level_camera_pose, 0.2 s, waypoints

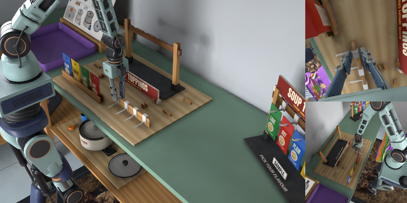R -154 986 1383, 2 100 2, 75 -2 66, 28. Base. Camera 1050, 0 59 80, 100 0 0
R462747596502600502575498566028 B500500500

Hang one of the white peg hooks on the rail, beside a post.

R462748596502600502575498566010
